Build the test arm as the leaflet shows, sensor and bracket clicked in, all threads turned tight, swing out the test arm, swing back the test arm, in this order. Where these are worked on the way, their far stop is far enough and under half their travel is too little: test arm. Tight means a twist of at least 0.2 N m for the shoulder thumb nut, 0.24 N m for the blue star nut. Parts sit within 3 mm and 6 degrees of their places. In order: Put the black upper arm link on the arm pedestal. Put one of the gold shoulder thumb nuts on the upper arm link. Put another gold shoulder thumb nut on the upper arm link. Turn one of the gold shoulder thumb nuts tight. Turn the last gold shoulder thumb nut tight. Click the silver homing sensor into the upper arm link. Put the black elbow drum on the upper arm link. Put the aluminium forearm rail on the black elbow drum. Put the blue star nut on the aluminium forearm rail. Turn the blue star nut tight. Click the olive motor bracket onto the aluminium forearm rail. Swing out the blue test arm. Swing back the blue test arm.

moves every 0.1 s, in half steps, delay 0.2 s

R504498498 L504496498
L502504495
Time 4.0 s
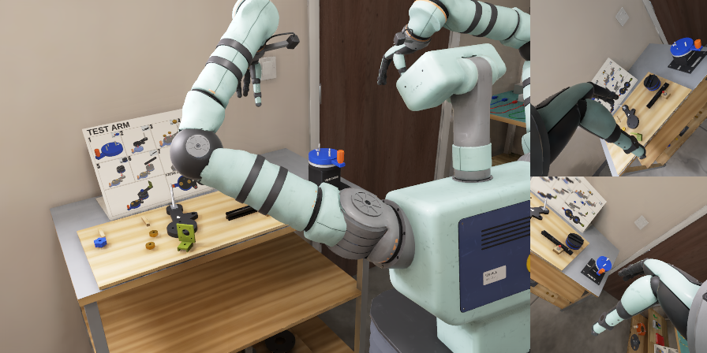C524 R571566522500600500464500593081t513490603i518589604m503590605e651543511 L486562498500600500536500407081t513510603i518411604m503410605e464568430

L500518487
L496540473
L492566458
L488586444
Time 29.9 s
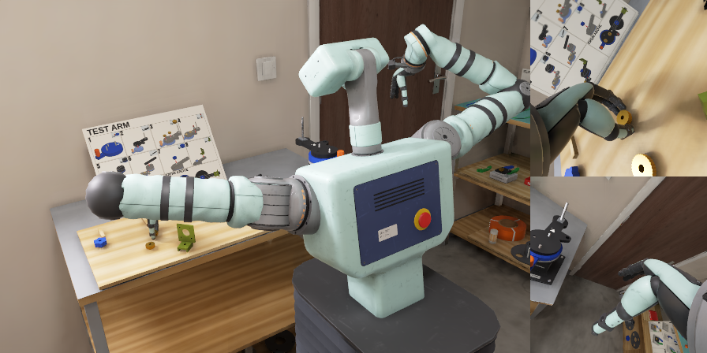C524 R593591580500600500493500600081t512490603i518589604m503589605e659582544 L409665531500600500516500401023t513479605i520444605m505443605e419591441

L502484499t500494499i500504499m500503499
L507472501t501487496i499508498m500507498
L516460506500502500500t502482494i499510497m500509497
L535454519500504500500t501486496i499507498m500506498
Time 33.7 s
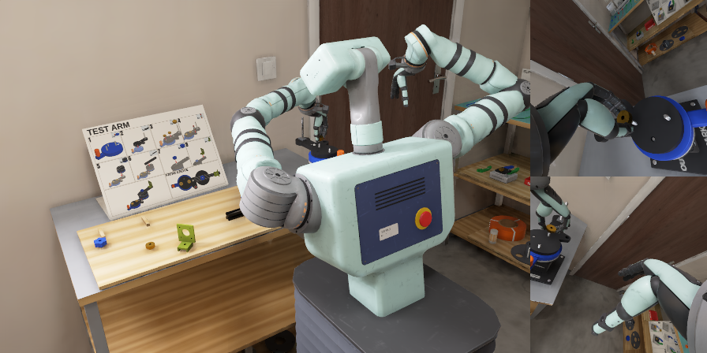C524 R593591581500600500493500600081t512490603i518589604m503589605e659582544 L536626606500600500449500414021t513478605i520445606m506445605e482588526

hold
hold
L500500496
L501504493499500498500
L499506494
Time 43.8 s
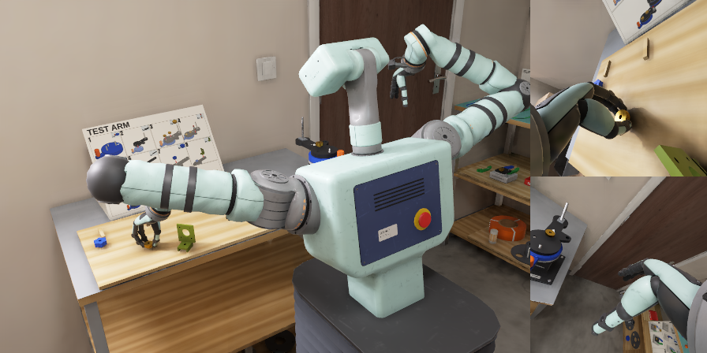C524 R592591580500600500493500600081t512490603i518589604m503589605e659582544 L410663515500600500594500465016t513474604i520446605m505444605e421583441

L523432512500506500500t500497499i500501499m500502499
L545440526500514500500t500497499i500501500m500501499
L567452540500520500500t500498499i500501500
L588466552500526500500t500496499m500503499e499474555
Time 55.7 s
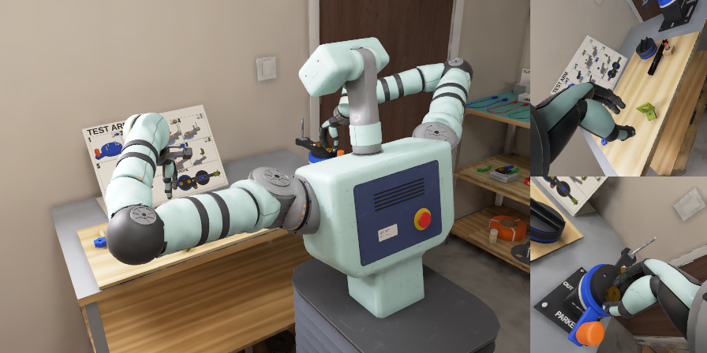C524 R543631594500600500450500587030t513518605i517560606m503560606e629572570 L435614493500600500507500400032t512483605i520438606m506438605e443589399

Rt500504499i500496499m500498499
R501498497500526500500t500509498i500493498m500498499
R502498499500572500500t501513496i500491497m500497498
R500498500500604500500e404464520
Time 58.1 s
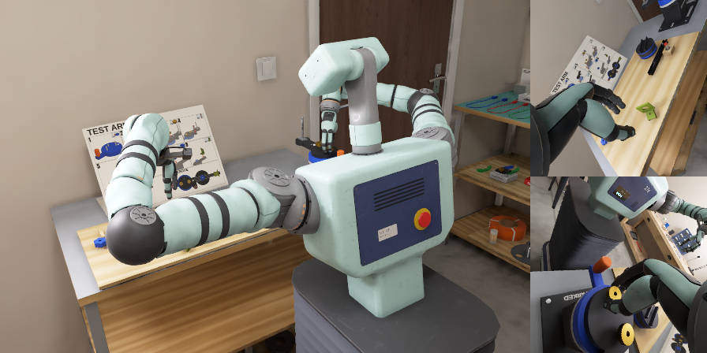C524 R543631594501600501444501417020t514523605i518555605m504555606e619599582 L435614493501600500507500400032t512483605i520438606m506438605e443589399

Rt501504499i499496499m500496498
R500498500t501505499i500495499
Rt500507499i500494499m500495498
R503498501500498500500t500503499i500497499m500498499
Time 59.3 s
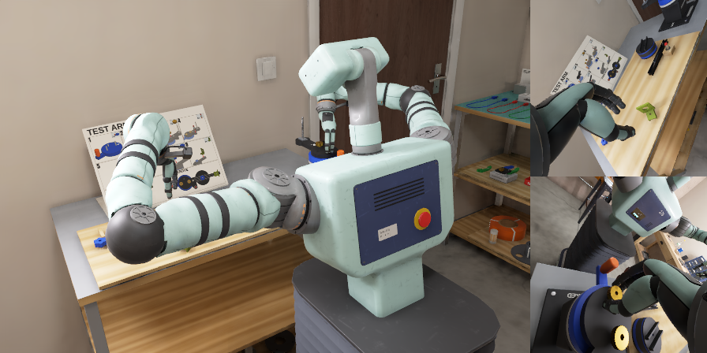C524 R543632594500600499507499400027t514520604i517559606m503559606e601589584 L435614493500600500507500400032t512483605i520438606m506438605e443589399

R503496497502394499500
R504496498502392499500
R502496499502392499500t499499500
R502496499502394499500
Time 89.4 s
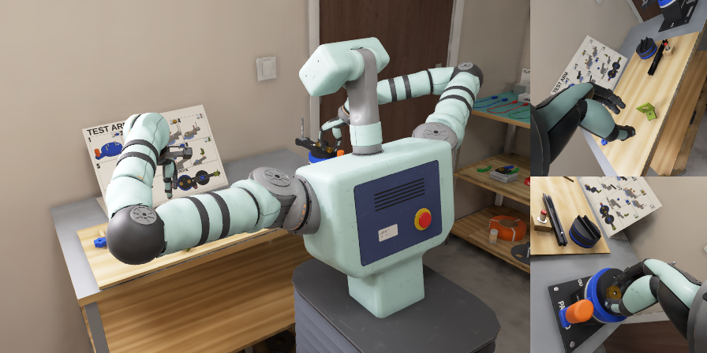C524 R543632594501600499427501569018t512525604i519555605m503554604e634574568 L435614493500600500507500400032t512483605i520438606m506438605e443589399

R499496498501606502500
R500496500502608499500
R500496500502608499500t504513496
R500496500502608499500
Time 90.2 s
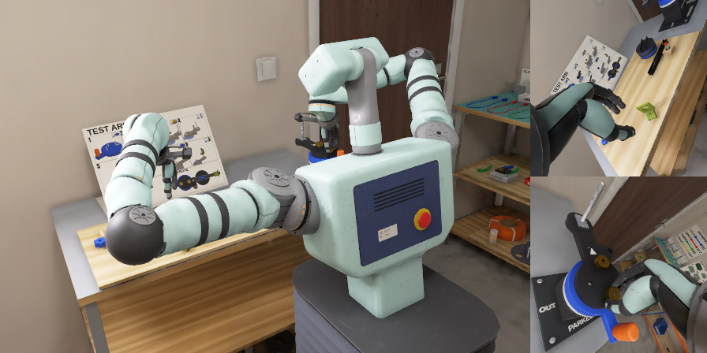C524 R543632594500600500565500576018t512523604i518554605m503553604e599564575 L435614493500600500507500400032t512483605i520438606m506438605e442589399

R503498501499608498500t504513497
R503498501499608498500t504512497
R504498500500606500500i500494498
R504498500501606502500t505511497i500495498
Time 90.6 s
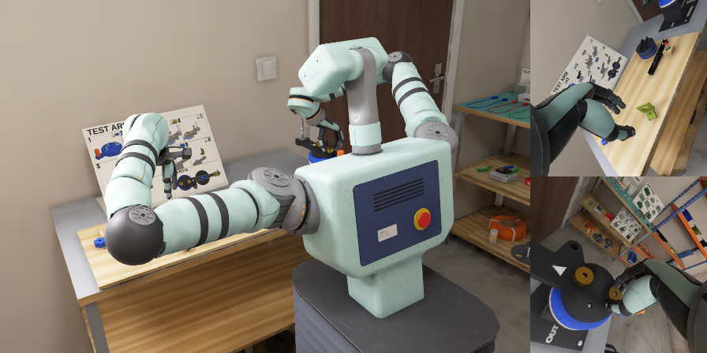C524 R543632594500600500600500494018t511524604i518555605m503554605e587568576 L435614493501600500507500400032t512483605i520438606m506438605e443589399

R504498500498608501500t505510497
R504498500498608501500
R504498500498606501500t505513496i499492498m500497498
R504498500499606503500t505514496e557574524
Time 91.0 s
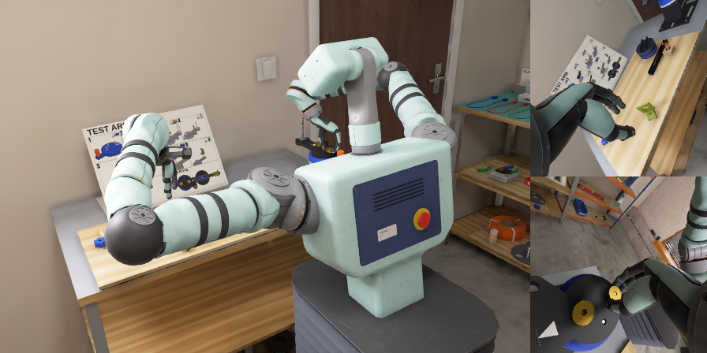C524 R543632594501600501572500430019t512524604i518555605m503554605e590577581 L435614493501600500507500400032t512483605i520438606m506438605e443589399

R505498498499608503500m500496498
R504498498498608501500t503511497
R501498497498608501500t504513497m501495499
R501498497501608502500
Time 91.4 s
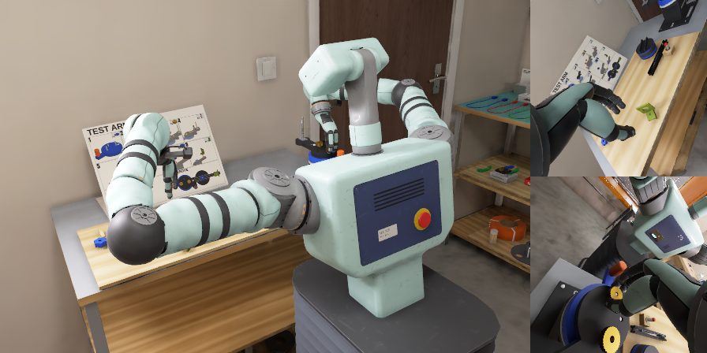C524 R544632594501600500489501401017t513526604i518554605m503556605e604592584 L435614493500600500507500400032t512483605i520438606m506438605e443589399

R497496499499602503500
R498498501497564503500m500492497
R498498501499522503500t501510497i499495498m500493497
Rt500506498i499497499m500495498
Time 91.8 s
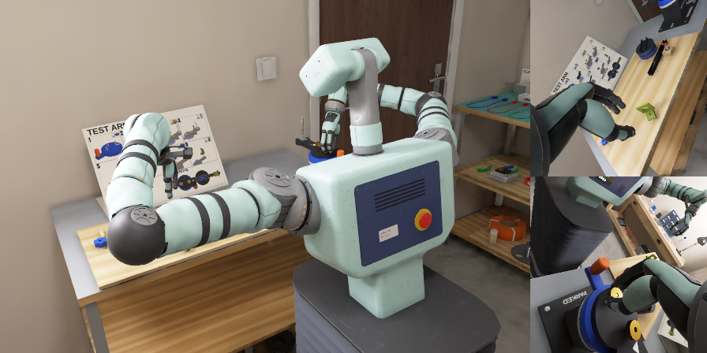C524 R544632593501600500437500422016t515527604i518553605m504556605e620599582 L435614493500600500507500400032t512483605i520438606m506438605e442589399

Rt500504499i499498500
Rt500503499i499499500m500497499
R497498503501496502500t500502500i500499500m500499500
R497498503500488500500t500501500i500499499m500501500
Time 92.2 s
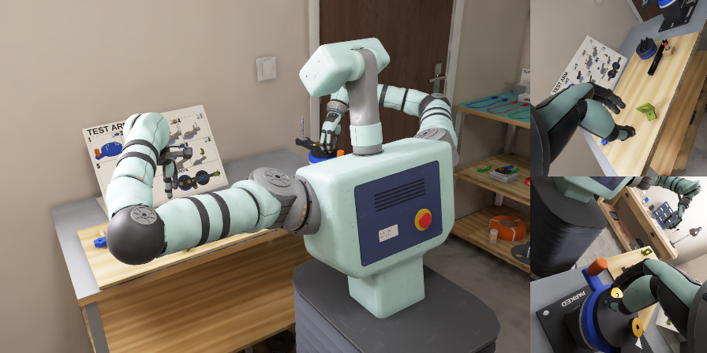C524 R544632593500600500436500423018t515525604i518554605m504556605e620600581 L435614493500600500507500400032t512483605i520438606m506438605e442589399

R498498501500460500500t500499500i500500499
R500498500501432502500t499499500m500502500
R500498500501420502500t499498500i500501500m500503500
R499498498502418499500t499497500i500502500m500504500
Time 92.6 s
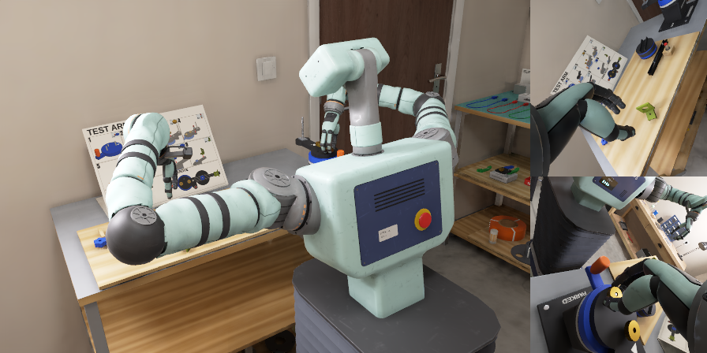C524 R544632594500600500467500406021t516524604i518556605m504558605e614598583 L435614493500600500507500400032t512483605i520438606m506438605e442589399

R499498498502418499500t499496500i500502500m500502500
R501498497500424500500
R501498497500452500500i500499500
R502496499500482500500t499498500i500499500
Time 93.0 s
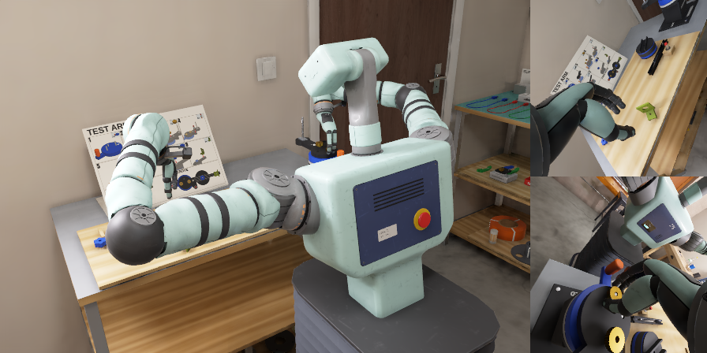C524 R543632594500600500518500402026t515521604i518558605m504561605e601589584 L435614493500600500507500400032t512483605i520438606m506438605e443589399

Rt499500500
R504498498t499499500i500501500
Rt498502500i500499501m500497500
Rt498504500i500497501m500495500
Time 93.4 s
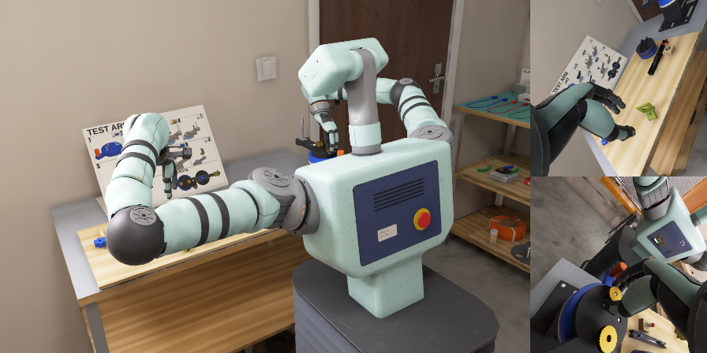C524 R543632594500600500526500403027t514520604i518558605m504560605e599588584 L435614493500600500507500400032t512483605i520438606m506438605e443589399

Rm500495500
Rt500503499i500497499m500499499
Rt501516495i499490496m500496498
Rt503528489i499482493m500492497
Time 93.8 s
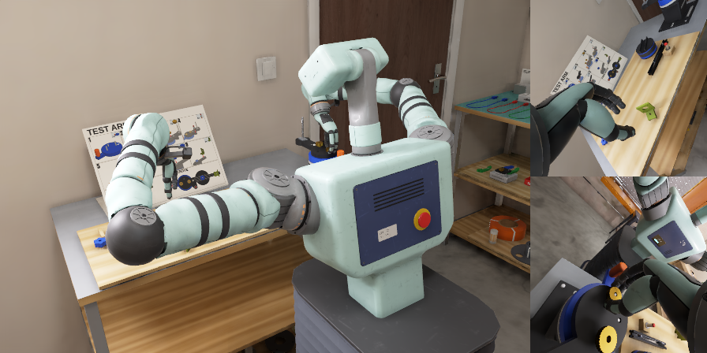C524 R543632594500600500526500403019t513524604i518554605m504556604e599588584 L435614493501600500507500400032t512483605i520438606m506438605e443589399

R502496499500506500500t504536482i499476489m500488495
R501496497500534500500t505535481
R500498496500566500500t505534483m501488496
R500498496500582500500t505531485i500479491m501489496
R498498496500586500500t507527488i500482493m501491496
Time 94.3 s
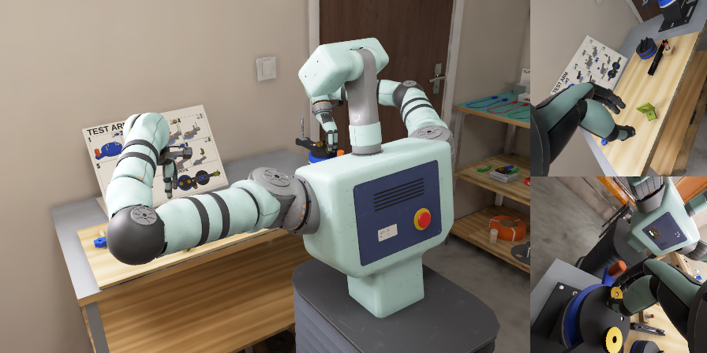C524 R544632594500600500493500400016t509526604i517553604m503555605e604592584 L435614493500600500507500400032t512483605i520438606m506438605e443589399

R497498497500586500500t510521492i500487496m501493497
R495496498499580503500t512515496i499493498m500494498
R494496501499550503500t511510498i499496499m500495499
Rt506508498i498498499m500495499
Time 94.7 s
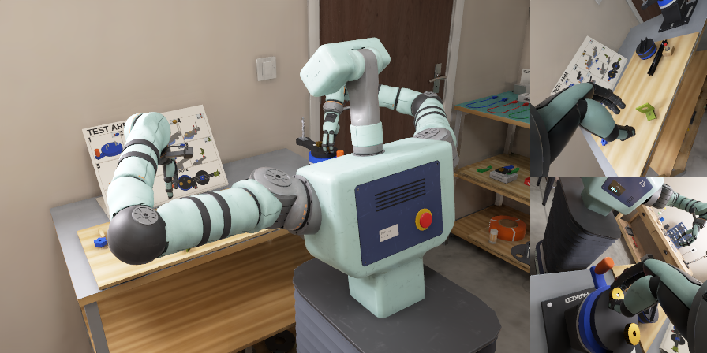C524 R544632593500600500443500418016t510526604i519551605m504557605e618600582 L436614493500600500507500400032t512483605i520438606m506438605e443589399

R495498502501506502500t500504499
Rt498505499i499496499m500494498
R498498501500500500500t498509497i499493498m500494498
Rt498514495i499491497m500493497
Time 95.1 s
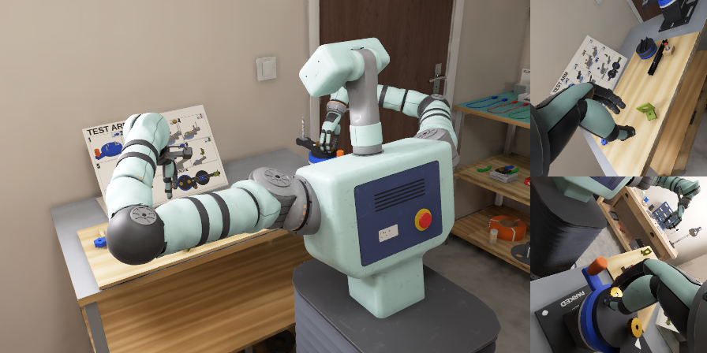C524 R544632593500600500436500423017t516526604i518553605m503556605e620601581 L435614493500600500507500400032t512483605i520438606m506438605e442589399

hold
Rt498509497i499494498m500495498
R499498503501496502500t499503500i500498500m500499500
R499498503503488501500t500499500i500501500m500501500
R498498501502462499500t500498500i500501500m500501500
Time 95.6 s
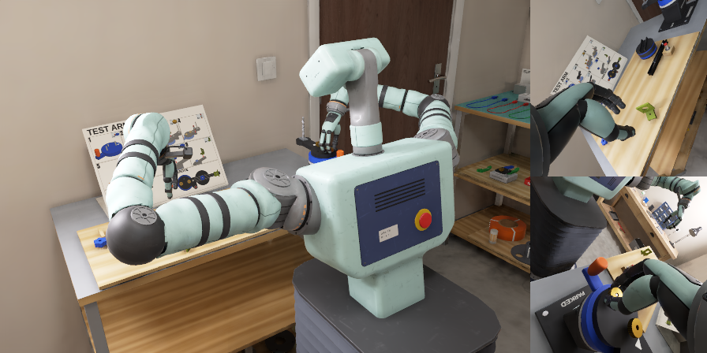C524 R544632593500600499436500423016t516526604i518553605m503556605e620601582 L435614493500600500507500400032t512483605i520438606m506438605e442589399

R498498501500434500500t500498500i500502500m500502500
R498498501500420500500t499497500i500502500m500502500
R499498498500418500500t499496500i500503500m500504500
R501498497502418499500
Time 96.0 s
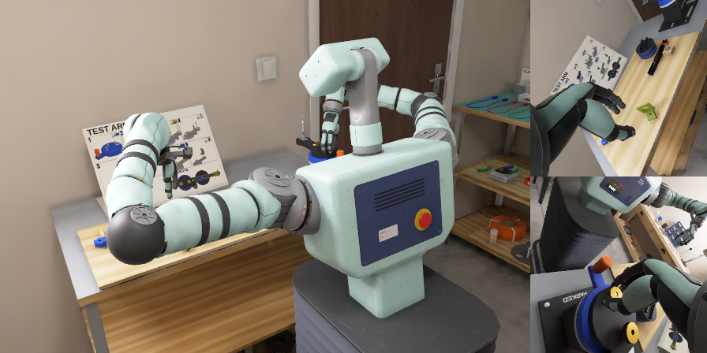C524 R543632594500600500467500406021t517524604i518556605m503558605e610597584 L435614493500600500507500400032t512483605i520438606m506438605e442589399

R503498497502424499500
R503496497499452498500
Rm500499500
Rt498499500i500501500
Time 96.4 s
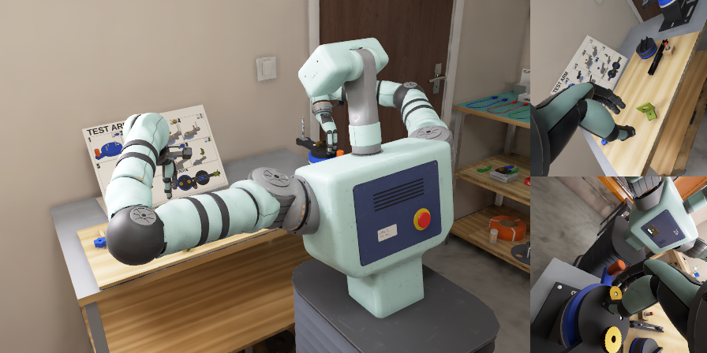C524 R543632594500600500523500403027t516521604i518559605m503561605e599589584 L435614493500600500507500400032t512483605i520438606m506438605e443589399

Rt497498500i499501500
Rt497502500i499497500m501498500
R502498499t498504500i499495500m501496500
Ri500495500m500496500
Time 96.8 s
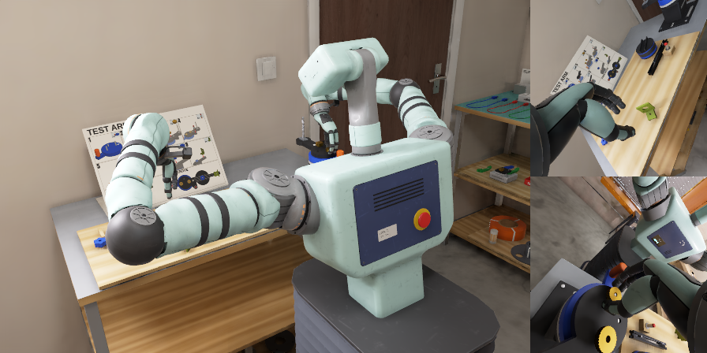C524 R543632594500600499526499403028t514519604i518559605m503560605e599588584 L435614493500600500507500400032t512483605i520438606m506438605e443589399

Rt499503500m500496500
Rt500504499i500496499m500499500
Rt501514496i500490497m500496499
Rt502522492i499485494m500494497
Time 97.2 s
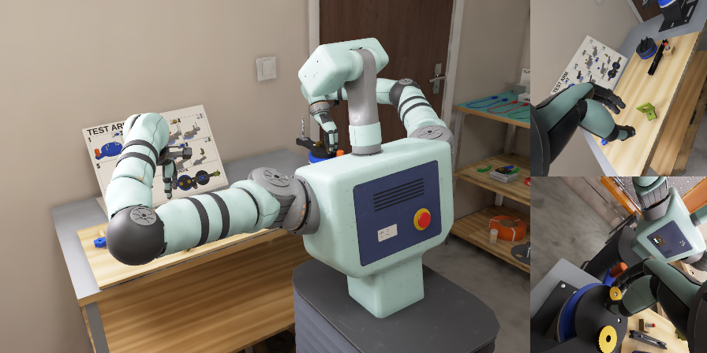C524 R543632594500600500526499403018t513524604i518554605m503555605e599588584 L435614493501600500507500400032t512483605i520438606m506438605e443589399

Rt502523491i499484494m500493497
R503498497501504502500t502525490i499483493m500492497
R501496497501530502500i499483493
R501498497500558500500t503528488i499481492m501491496
R502498499500572500500t504529487i499480492m501491496
R501496497500574500500m501490496
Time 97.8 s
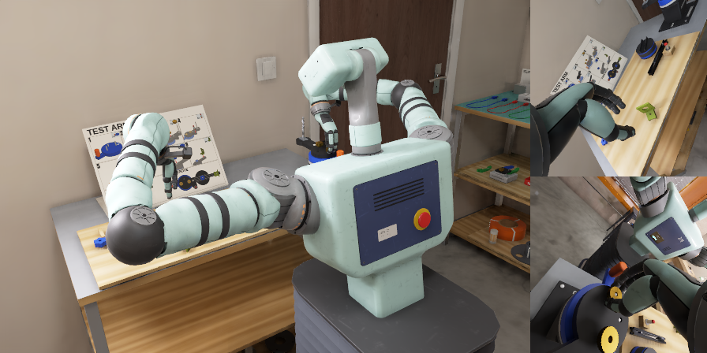C524 R544632594500600500504500400016t511525604i518553605m503554604e604592584 L435614493500600500507500400032t512483605i520438606m506438605e443589399

R499498498500574500500t508526489i497483493m500490496
R499496498500568500500t510522491i495488495m500491497
R500496500499544503500t513518494i495490496m500493498
Rt516515495i497492497m500494498
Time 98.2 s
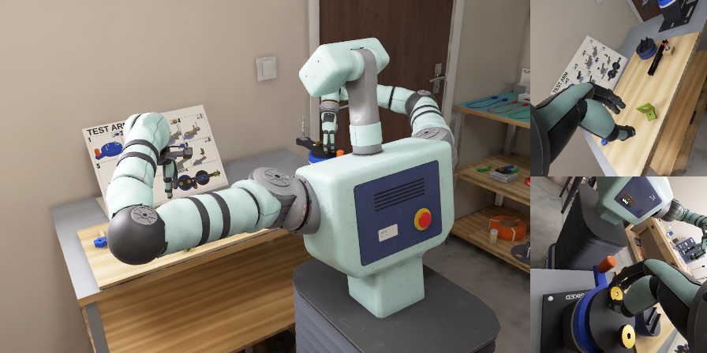C524 R544632594501600500452501412015t504526603i520550604m503556605e615600583 L435614493500600500507500400032t512483605i520438606m506438605e443589399

Rt510513496i498494498
Rt501508498i498493498m501489496
Rt498505499i499494498m501491497
Rt499502499i500498499m500497499
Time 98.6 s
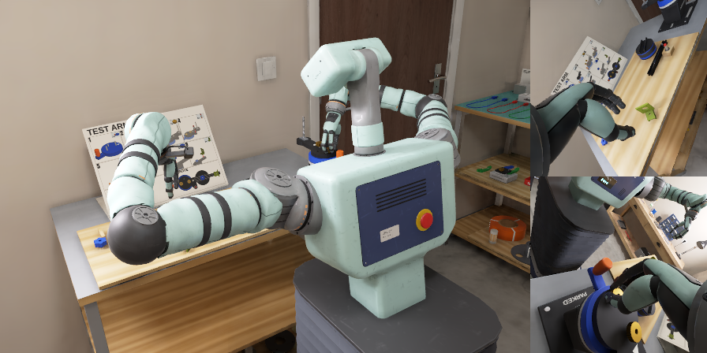C524 R544632593500600499446499416010t519531602i519550604m503557605e617601582 L435614493500600500507500400032t512483605i520438606m506438605e442589400

Rt500500499i500501499m499501500
Rt500499499i500502500m499502500
Rt499499500i499501500m500502500
Rt499498500i499500500m500503500
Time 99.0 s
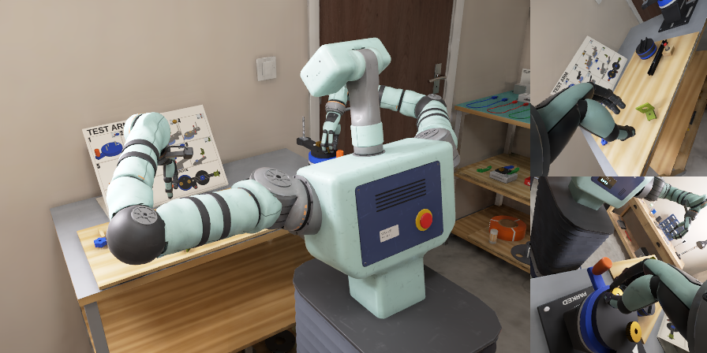C524 R544632594499600499446499416015t520529602i520554605m503559605e617601582 L435614493500600500507500400032t512483605i520438606m506438605e442589399

Rt497494501i499504500m500506500
Rt494490502i499507500m500504500
Rt492488502i498508500m500501500
Rt495493501
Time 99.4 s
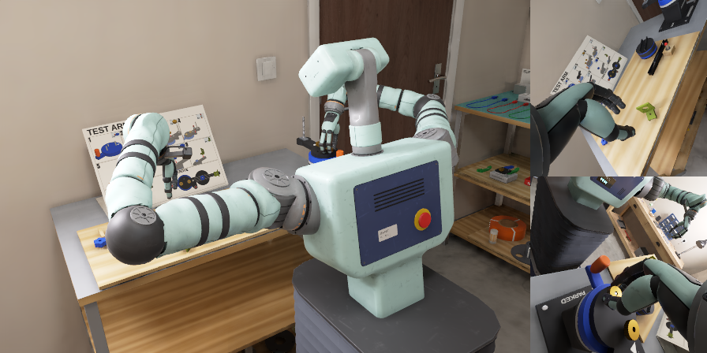C524 R543632594499600500445499416023t519524603i519557605m503563605e617600583 L435614493500600500507500400032t512483605i520438606m506438605e442589399

Ri499501500m501499500
hold
hold
R501496497
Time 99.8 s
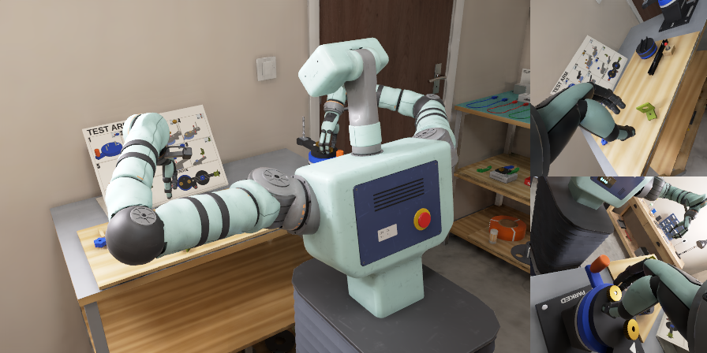C524 R543632594500600500446500416034t513516604i517563605m504563605e617600583 L435614493500600500507500400032t512483605i520438606m506438605e443589399

R501490497
R502478499502502499500
R500468504502506499500
R490466518500520500500
R483468530500536500500
